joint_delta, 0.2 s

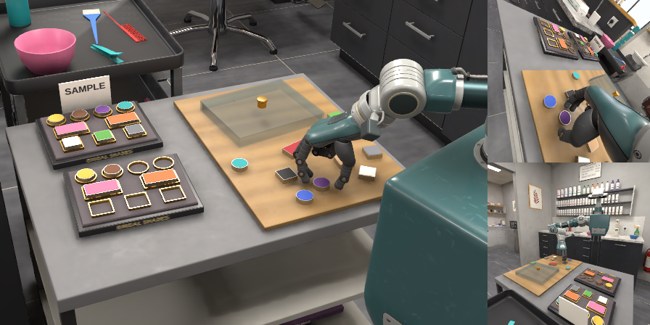R joints 30 75 -42 123 61 -53 22, 463 -236 32, -1 1 -100, 91 41 -1, 42, tips 14 18 124, 24 75 126, 6 76 125, -10 41 66, -22 39 59. Torso joints 646. Camera -156 518 734, 60 -55 -57, -66 -75 4

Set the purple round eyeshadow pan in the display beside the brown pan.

R493497496498490507502501t500500500i500500500m500500500l500500500
